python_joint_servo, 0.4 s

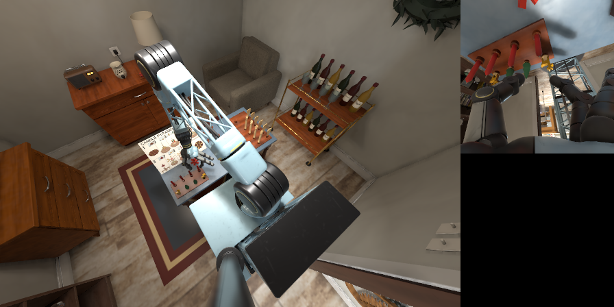R joints -9 61 0 111 18 31 106, 506 113 155, -39 10 -91, -40 -91 8, 49, tips 0 -37 176, 30 125 157, 0 35 178, -30 125 157. Torso joints 756. Camera -6 166 1150, 40 -28 -87, -57 -82 0
arm.servo_j([-0.163, 1.068, -0.008, 1.941, 0.321, 0.543, 1.852])
arm.gripper.move(0.049)
arm.move_thumb(0.000, -0.037, 0.176)
arm.move_index(0.030, 0.125, 0.157)
arm.move_middle(0.000, 0.035, 0.178)
arm.move_ring(-0.030, 0.125, 0.157)
torso.move(0.756)

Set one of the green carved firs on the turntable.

arm.servo_j([-0.161, 1.099, 0.141, 2.032, 0.541, 0.287, 2.010])
